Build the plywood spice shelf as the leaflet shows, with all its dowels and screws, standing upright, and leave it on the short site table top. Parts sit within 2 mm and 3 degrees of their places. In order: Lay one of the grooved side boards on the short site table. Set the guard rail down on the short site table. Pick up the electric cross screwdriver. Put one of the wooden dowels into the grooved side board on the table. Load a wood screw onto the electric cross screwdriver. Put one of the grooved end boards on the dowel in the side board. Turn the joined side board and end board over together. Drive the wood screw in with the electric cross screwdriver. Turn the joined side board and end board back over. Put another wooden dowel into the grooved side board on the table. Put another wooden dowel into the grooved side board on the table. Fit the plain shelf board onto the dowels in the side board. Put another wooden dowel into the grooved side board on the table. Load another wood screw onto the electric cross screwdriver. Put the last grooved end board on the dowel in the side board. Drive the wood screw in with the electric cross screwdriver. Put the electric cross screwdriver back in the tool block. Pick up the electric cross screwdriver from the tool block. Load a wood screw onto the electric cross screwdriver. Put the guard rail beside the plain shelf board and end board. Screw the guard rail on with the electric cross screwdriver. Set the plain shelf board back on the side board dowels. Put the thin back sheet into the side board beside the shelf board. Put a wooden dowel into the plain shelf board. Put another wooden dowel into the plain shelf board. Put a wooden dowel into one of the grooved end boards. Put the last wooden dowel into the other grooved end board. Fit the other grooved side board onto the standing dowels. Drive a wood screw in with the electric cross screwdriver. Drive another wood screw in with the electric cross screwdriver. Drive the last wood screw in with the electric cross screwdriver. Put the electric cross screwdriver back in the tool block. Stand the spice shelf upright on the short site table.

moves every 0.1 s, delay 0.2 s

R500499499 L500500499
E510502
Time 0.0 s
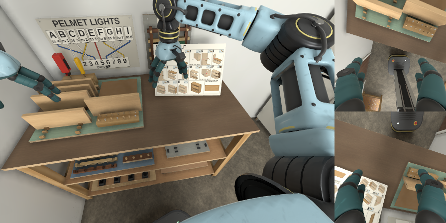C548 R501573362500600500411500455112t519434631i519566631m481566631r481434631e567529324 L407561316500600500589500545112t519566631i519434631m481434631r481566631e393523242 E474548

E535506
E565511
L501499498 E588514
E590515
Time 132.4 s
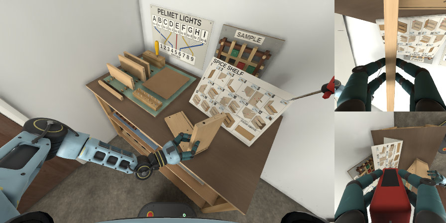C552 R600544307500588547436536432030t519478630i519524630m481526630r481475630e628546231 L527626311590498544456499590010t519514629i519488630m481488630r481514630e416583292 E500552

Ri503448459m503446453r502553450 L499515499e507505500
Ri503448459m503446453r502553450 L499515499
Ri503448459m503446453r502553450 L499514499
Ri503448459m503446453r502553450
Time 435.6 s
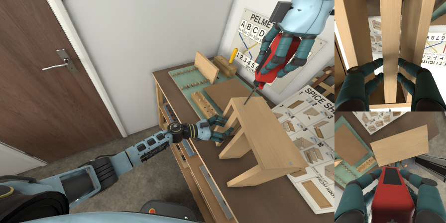C552 R565548327500600498478498402033t520477630i519527630m481524630r481475631e605516267 L563623326599499511489499599022t518520631i519481629m481481630r481520630e447612275 E508552

Lt500489497i500518493m500517494r500481493
Lt500501500i500499500m500499500r500501500
Lt500503500i500497500m500497500r500503500
Lt500504500i500497500m500497500r500503500
L500499500500499500500
hold
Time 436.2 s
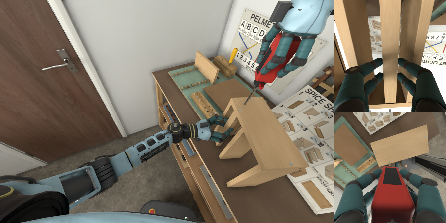C552 R565548327500600498478498402033t520477630i519527630m481524630r481475631e605516267 L563623327599499511489499599027t518522631i519478630m481479631r481522631e447612275 E508552

L499499499
L497499499
L492500498
L485500497
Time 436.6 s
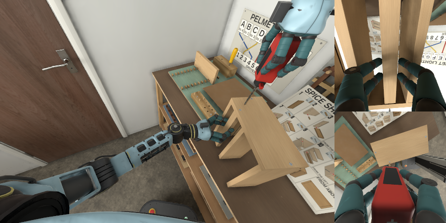C552 R565548327500600498478498402033t520477630i519527630m481524630r481475631e605516267 L563623327599499512488499599032t518524631i519476630m481477631r481524631e447612275 E508552

L475500496
L469499495m500499500
L475500496t500501500i500500501r500501500
Li500499501m500498500
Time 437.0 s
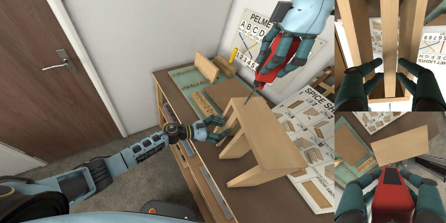C552 R565548327500600498478498402033t520477630i519527630m481524630r481475631e604516266 L558624326599499512488499599032t518524631i519476630m481477631r481524631e443613274 E508552

hold
Li500499501r500501500
Lr500501500
R500498498501501500500 L499499499i500499500
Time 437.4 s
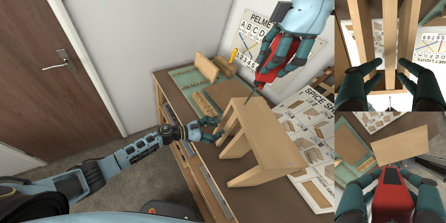C552 R565548327500600498478498402033t520477630i519527630m481524630r481475631e605516267 L553624325599499512488499599033t518525631i519476631m481475631r481524631e438613273 E508552

R507498493504503500500 Li500499500
R517497486509507501500
R531497475515512502500
R542497467519516503500
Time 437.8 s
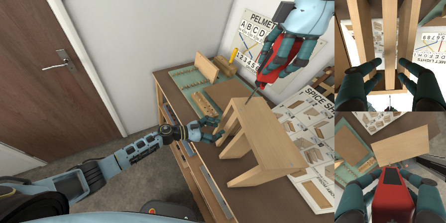C552 R566548326500600500476500403033t520477630i519527630m481524630r481475631e606516265 L553624325599499512488499599034t518525631i519475631m481475631r481525631e438613272 E508552

R549497462522518504500
R551497461522519504500
R550497462522520504500
R549497463522520504500
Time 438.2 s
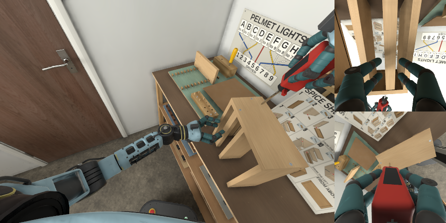C552 R581548316498597524458521412033t520477630i519527630m481524630r481475631e619524249 L553624325599499512488499599035t518525631i519475631m481475631r481525631e438613273 E508552

R548498463522520504500
R548498463522519503500
R541499468518516503500
R532498475514513502500
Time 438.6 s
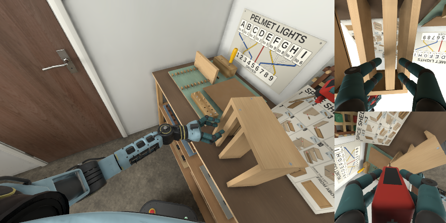C552 R598547304502587550438540432033t520477630i519527630m481524630r481475631e627543227 L553624326599499512488499599035t518525631i519475631m481475631r481525631e438613273 E508552

R518499485508508501500
hold
hold
R499498499
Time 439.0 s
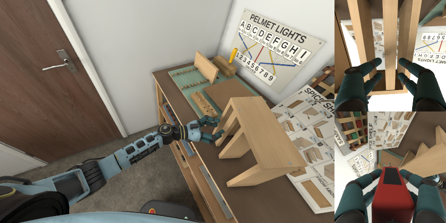C552 R609547297507578563428548449033t520477630i519527630m481524630r481475631e626559215 L553624326599499512488499599035t518525631i519475631m481475631r481525631e438613273 E508552

hold
hold
hold
R498498498
R498497498
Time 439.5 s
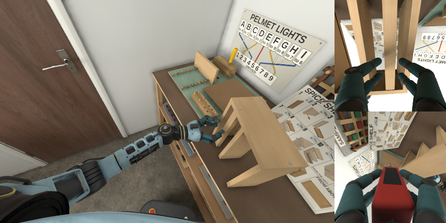C552 R610547297508578562428548450033t520477630i519527630m481524630r481475631e626559214 L553624326599499512488499599035t518525631i519475631m481475631r481525631e438613273 E508552

hold
hold
R498498499
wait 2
L498502476500495500500t500497499i500504499m500504499r500496499
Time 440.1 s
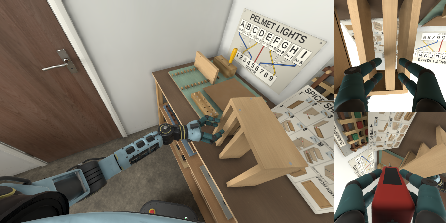C552 R609546297508578562428548449033t520477630i519527630m481524630r481475631e626559215 L553624326599499512488499599035t518525631i519475631m481475631r481525631e438613273 E508552

L500505455499491501500t500488496i500517495m500517495r500483495
L506505447499490501500t500495499i500507499m500507499r500493499
L513503457499492500500t500487496i500519493m500519493r500481493
L513501475t500505502i500493502m500493502r500507502
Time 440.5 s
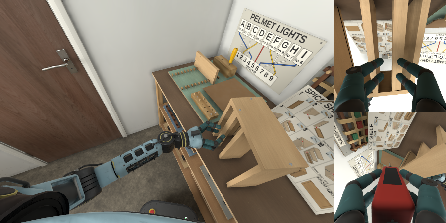C552 R609547297508578562428548449033t520477630i519527630m481524630r481475631e626559214 L553625317598500518482500598021t518519629i519482629m481482629r481518629e435615268 E508552

L508500489500498500500i500492503m500492503
L502500497m500488504r500512504
hold
hold
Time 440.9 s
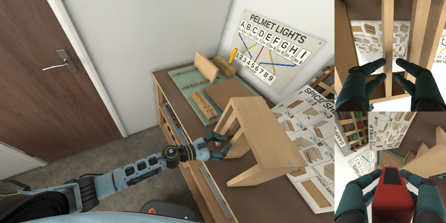C552 R609547297508578562428548449033t520477630i519527630m481524630r481475631e625559215 L557626309597500524476500597023t518521630i519481630m481482630r481518630e435617263 E508552

hold
hold
L509499499
L518500500
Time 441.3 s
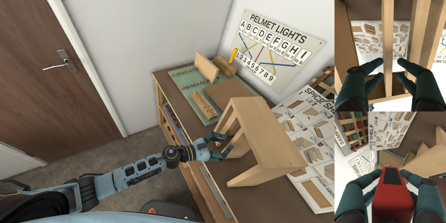C552 R609546297508578562428548449033t520477630i519527630m481524630r481475631e626559215 L557626309597500524476500597028t518522631i519478631m481478631r481522631e435617263 E508552

L526500500
L528500500
L529499500
L527499500
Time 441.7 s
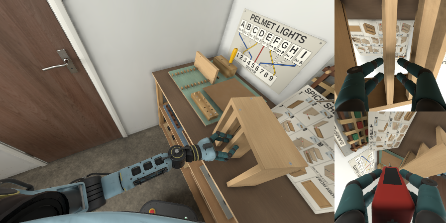C552 R609546297508578562428548449033t520477630i519527630m481524630r481475631e626559215 L564626309597500524476500597028t518522631i519478631m481478631r481522631e440617263 E508552

L518499500
hold
L501500499
Lt500496500i500505500m500504500r500496500
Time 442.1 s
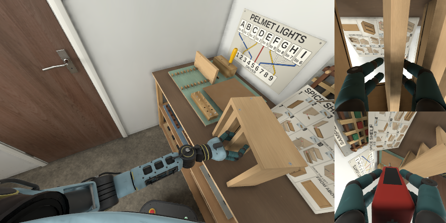C552 R609547297508578562428548450033t520477630i519527630m481524630r481475631e625559215 L572626310597500524476500597028t518522631i519478631m481478631r481522631e449616264 E508552

hold
Lt500496500i500506500r500495500
Lt500496500i500506500m500504500r500496500
Lt500496500i500505500m500504500r500496500
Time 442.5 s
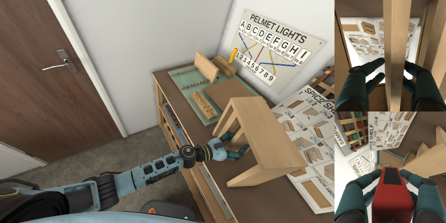C552 R609546297508578562428548449033t520477630i519527630m481524630r481475631e626559215 L573626309597500524476500597023t518520631i519481631m481480631r481520631e450616264 E508552

Lt500496500i500506500m500504500r500495500
Lt500501500i500501499m500504500r500501500
Lm500501500r500501500
Lt500484493i500525487m500522489r500476488
Lt500468482i500544468m500540471r500456469
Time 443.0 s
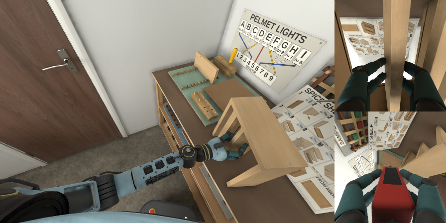C552 R609546297508578562428548449033t520477630i519527630m481524630r481475631e626559215 L573626309597500524476500597017t518517631i519485632m481485631r481517632e450616264 E508552

Lt500460471i500551449m500548452r500448449
Li500550451m500547454r500450451
Lt500462472
hold
